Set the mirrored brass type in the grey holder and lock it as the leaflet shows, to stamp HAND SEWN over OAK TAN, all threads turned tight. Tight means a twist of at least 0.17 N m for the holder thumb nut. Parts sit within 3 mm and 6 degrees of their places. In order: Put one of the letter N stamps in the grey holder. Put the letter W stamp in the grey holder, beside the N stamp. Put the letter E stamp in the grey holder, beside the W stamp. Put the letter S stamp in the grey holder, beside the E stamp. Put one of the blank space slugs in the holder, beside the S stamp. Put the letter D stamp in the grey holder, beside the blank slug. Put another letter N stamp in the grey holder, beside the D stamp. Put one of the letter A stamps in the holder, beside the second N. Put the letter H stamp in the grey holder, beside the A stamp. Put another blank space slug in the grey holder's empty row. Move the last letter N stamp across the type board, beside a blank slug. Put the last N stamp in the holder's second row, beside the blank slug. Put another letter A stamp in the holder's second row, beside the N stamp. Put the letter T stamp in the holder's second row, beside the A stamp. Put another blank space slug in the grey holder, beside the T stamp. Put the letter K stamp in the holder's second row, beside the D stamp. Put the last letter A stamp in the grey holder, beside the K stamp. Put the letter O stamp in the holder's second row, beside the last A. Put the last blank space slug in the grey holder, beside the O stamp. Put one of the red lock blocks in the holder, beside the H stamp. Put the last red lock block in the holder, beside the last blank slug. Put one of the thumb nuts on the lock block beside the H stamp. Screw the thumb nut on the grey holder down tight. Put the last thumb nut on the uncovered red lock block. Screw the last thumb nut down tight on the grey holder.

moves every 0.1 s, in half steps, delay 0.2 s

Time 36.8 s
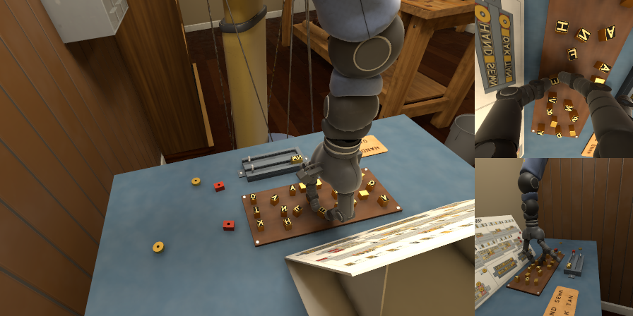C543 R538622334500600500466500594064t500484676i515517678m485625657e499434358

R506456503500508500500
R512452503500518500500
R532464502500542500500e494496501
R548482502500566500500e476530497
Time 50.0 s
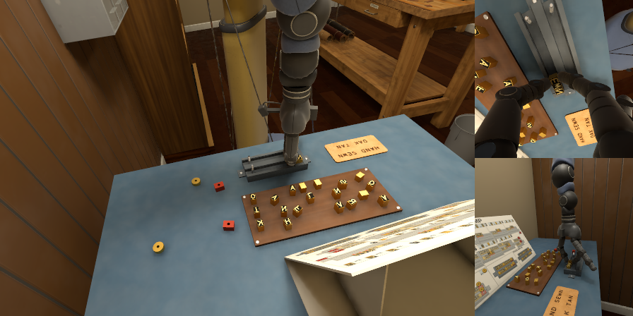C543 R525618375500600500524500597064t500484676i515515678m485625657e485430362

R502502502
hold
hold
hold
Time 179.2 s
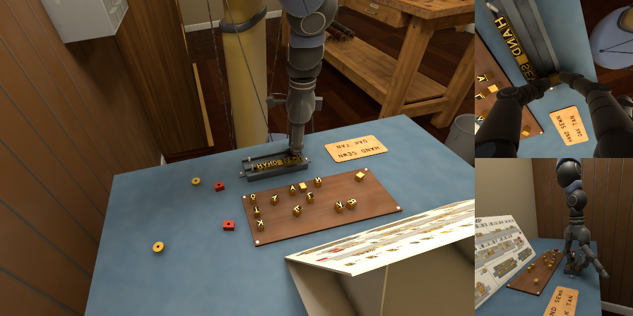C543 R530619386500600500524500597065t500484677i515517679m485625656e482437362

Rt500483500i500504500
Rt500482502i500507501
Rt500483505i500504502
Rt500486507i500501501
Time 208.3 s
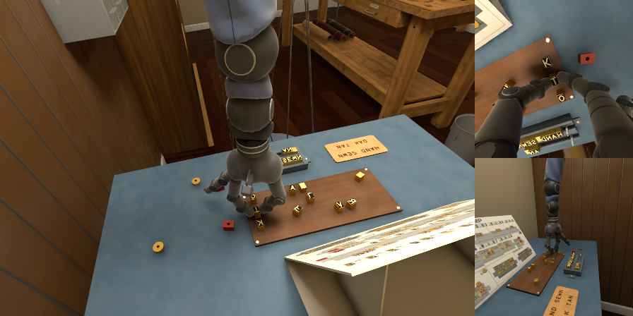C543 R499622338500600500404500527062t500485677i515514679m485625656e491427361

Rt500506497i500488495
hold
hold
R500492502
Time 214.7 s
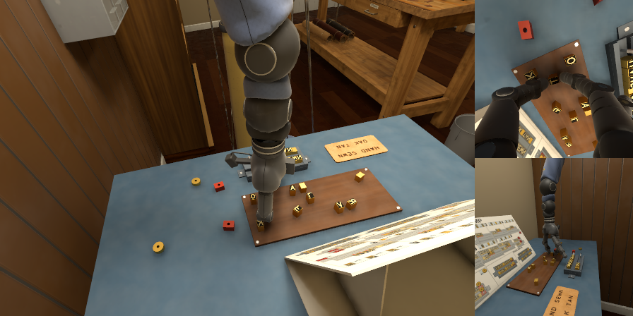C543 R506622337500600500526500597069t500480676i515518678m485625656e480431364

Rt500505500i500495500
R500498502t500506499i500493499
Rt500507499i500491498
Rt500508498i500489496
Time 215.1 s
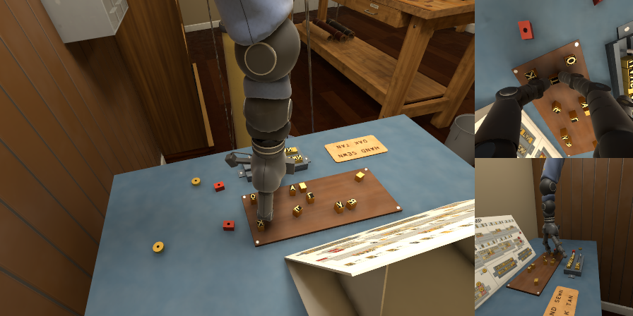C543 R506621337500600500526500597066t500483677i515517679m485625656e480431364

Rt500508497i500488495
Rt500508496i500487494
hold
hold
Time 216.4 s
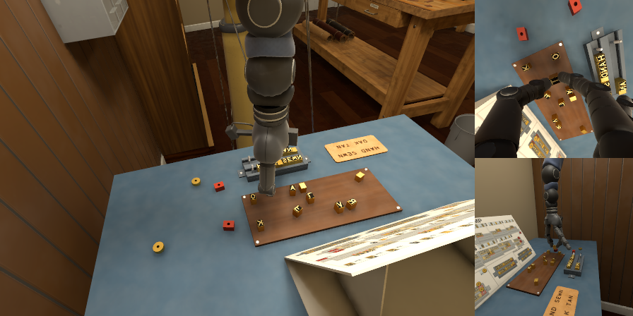C543 R508608346500600500526500597064t500484677i515516679m485625656e483416367

R528498606
R526500600
R522504587
R516514568
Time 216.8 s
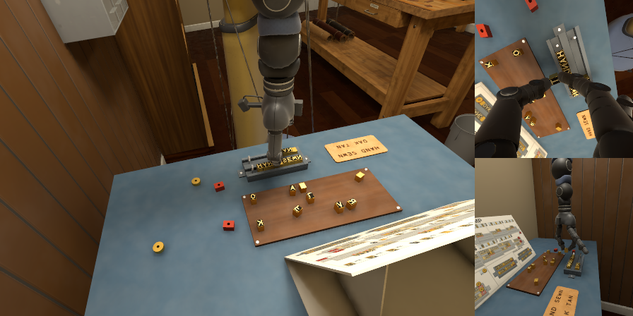C543 R515608368500600500526500597064t500484677i515516679m485625656e482416367

R509522545
R503522525
R501516510
R500508504
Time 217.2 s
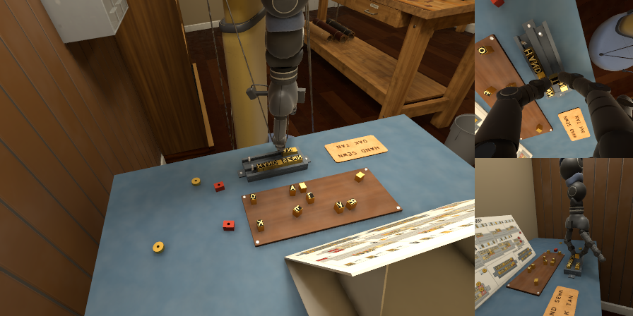C543 R519611383500600500526500597064t500484677i515516679m485625656e481422365

hold
R500496502
hold
hold
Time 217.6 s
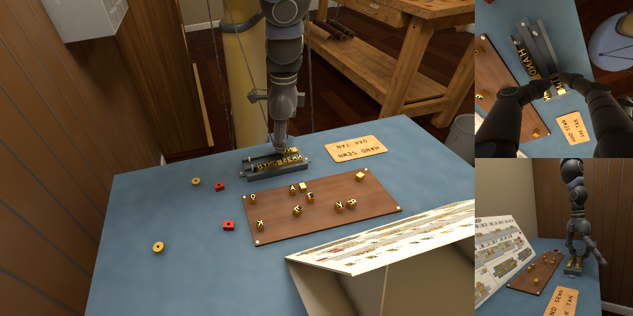C543 R519614384500600500526500597064t500484677i515516679m485625656e481426364

R500498502
hold
hold
R498506502500498500500
R498516502500496500500
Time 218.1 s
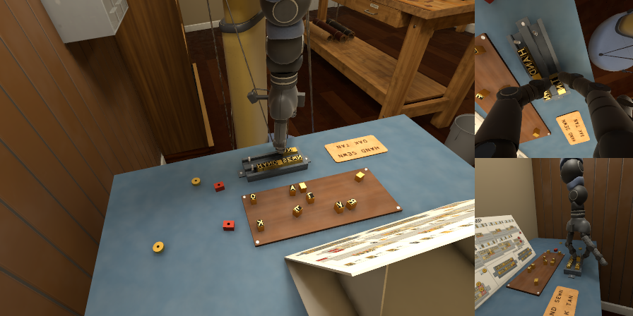C543 R519614383500600500526500597064t500484677i515516679m485625656e481426364

R500518502498496500500
R500514502
R500508502
R500504502
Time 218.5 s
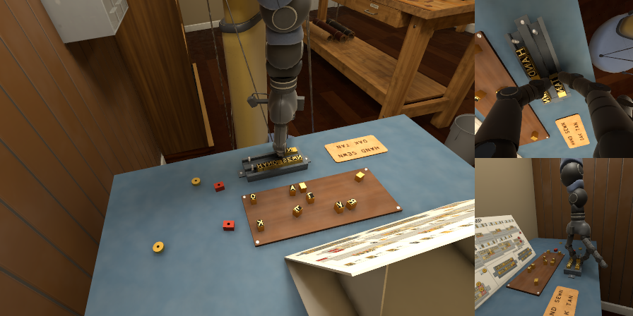C543 R519617383500600500523500597064t500484677i515516679m485625656e480429364

R502502502
R504504502t500499500i500497499
R503504504i500495499
R503502504t500498501i500494498
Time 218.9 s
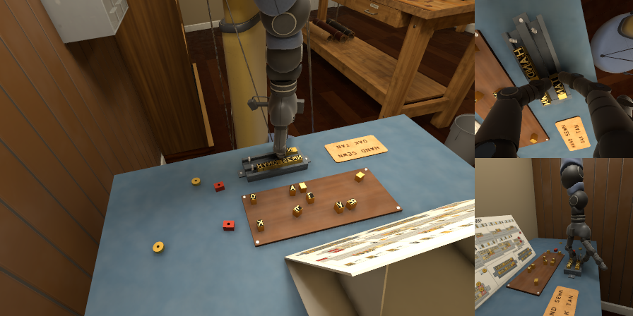C543 R519619383500600500523500597064t500485676i515516679m485625656e480431363

Ri500491497
Ri500489496
Ri500487495
Rt500501500i500487494
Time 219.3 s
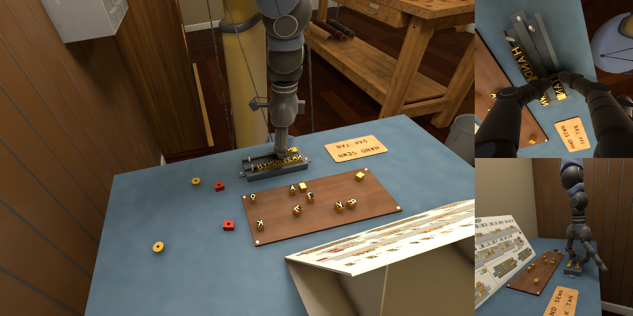C543 R519619384500600500523500597065t500483677i515517679m485625656e479433363

Ri500486494
R500498502t500503499i500486493
Rt500504499
Rt500505498
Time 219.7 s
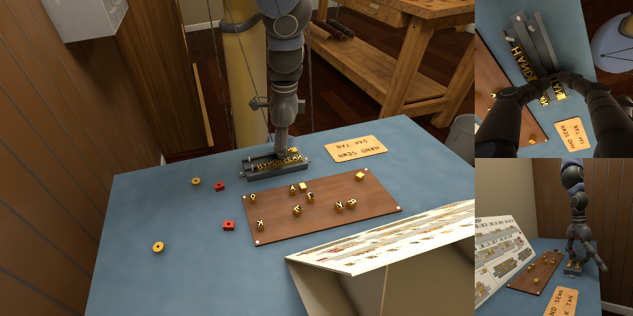C543 R519619384500600499523501597065t500483677i515515678m485625656e480433363

Rt500507497i500487494
Rt500508497i500487495
Rt500497498i500498496
Rt500491498i500505498
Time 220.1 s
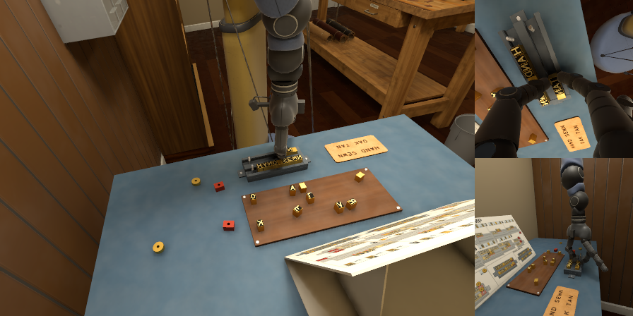C543 R519619384500600499523501597065t500483677i515514678m485625656e480432363

Rt500487498i500509498
Rt500483501i500512500
Rt500480504i500507502
Rt500481507i500500502
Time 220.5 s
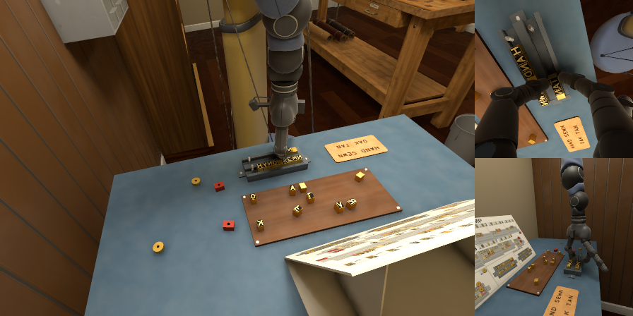C543 R519619384500600500523500597070t500480674i515518676m485625656e480433363

Rt500489507i500496502
Rt500495506i500495500
Rt500497506i500497500
Rt500497505
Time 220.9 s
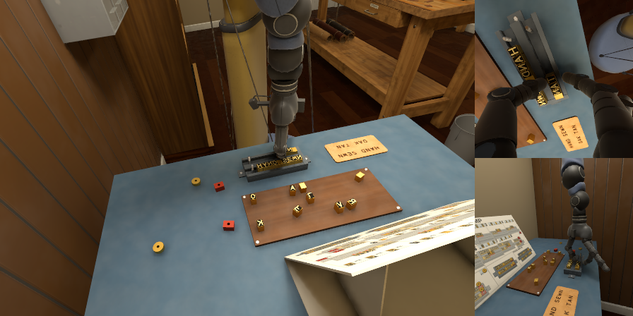C543 R520619385500600500523500597077t500475676i515524678m485625656e480432363

Rt500495503i500499500
Rt500493500
Rt500490497
Rt500490496
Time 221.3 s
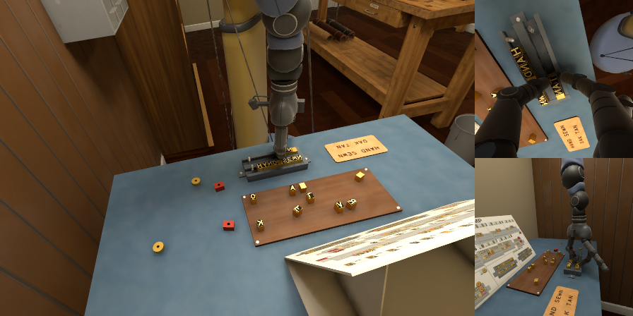C543 R519619384500600499523501597070t500480679i515521678m485625656e480432363

R500494498t500490496
R500490500500500500500t500488498
R500480500t500488502
R500468498500500500500t500490506
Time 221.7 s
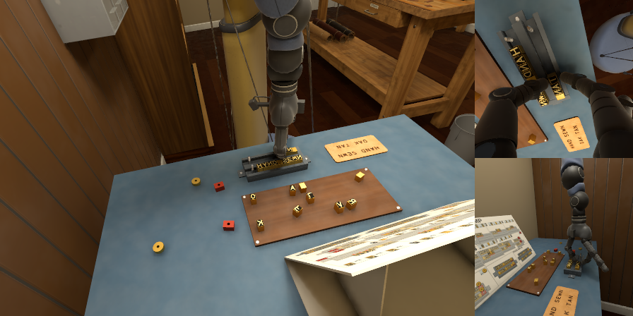C543 R519619385500600500523500597072t500478673i515520678m485625656e480432363

R511464493500508500500t500494506
R528466487500518500500t500498504
R547472475500532500500
R565484463502546500500
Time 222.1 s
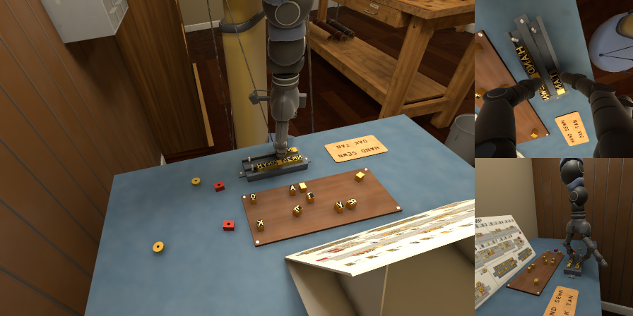C543 R521614384500600500526500597084t500466677i515520678m485625656e480427364

R580494455502556500500
R587498450500560502500
R591498448498562502500
R593498449500564502500
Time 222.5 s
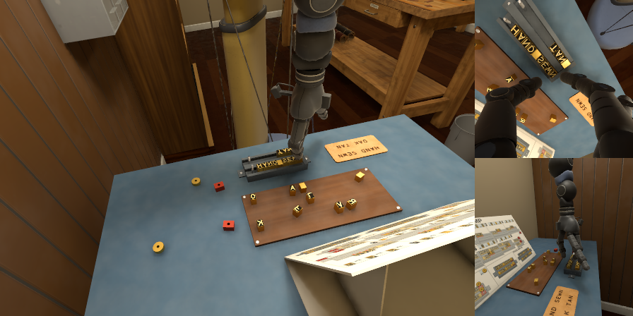C543 R534610376500600501555499583085t500466679i515520678m485625656e479430364

R590500452500560500500
R582504457498554500500
R565510465498546502500
R545518475498532502500
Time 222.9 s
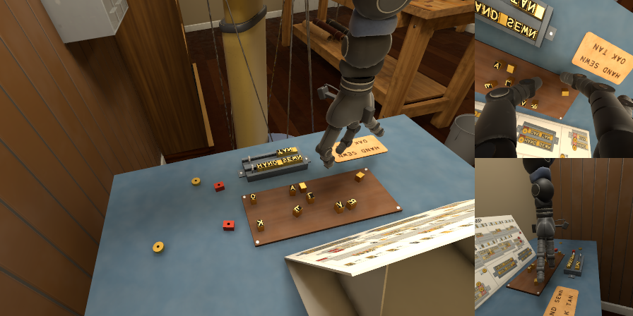C543 R554611364500600501587499549084t500466679i515520678m485625656e477447362

R526522487498518500500
R510518497
R502510502
R500504504
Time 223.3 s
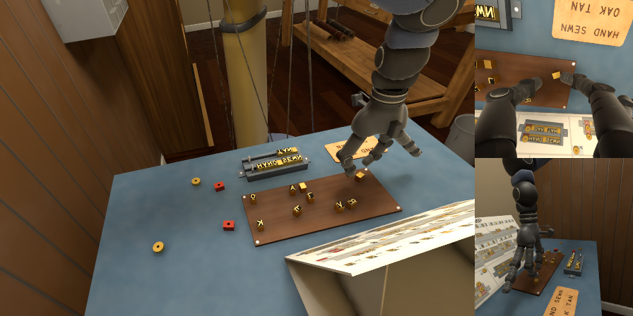C543 R565615357500600501597500525084t500466679i515520678m485625656e478463361

hold
hold
hold
hold
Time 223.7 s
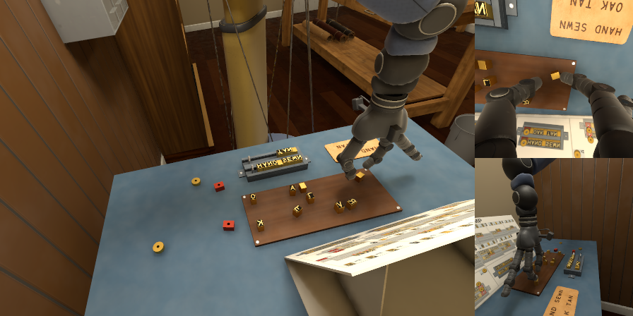C543 R565617357500600500597500525084t500466679i515520678m485625656e478465361

hold
R498496504
hold
R498496502
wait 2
Rt500497499
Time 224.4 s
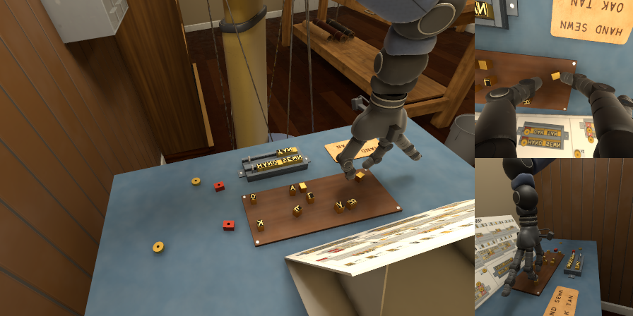C543 R565617357500600500597500525084t500466679i515520678m485625656e478465361

Rt500509499
Rt500511498
Rt500512499
Rt500506499
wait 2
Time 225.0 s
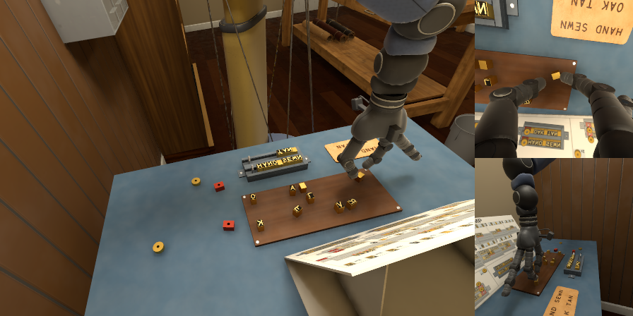C543 R565617357500600500597500525075t500475677i515520678m485625656e478465361

hold
Rt500501500
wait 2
R502504504500502500500
R503512504
R503516504
